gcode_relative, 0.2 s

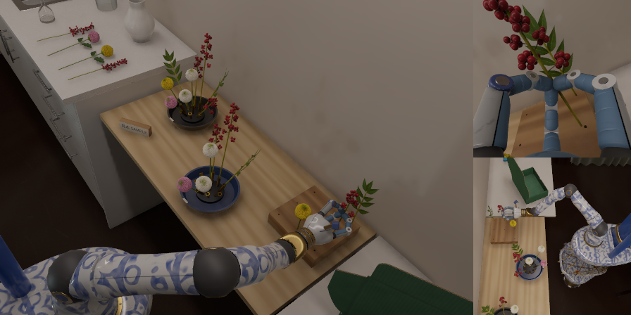R 766 -193 971, 100 0 -4, -3 -49 -87, 1, tips 0 -8 133, 9 5 133, -7 3 132. Base. Camera 39 -532 1911, 46 53 -72, 79 -60 6

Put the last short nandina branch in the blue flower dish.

G91 G1 X-0.2 Y0.6 Z11.0 A0.0 B0.0 C0.0 S0.0
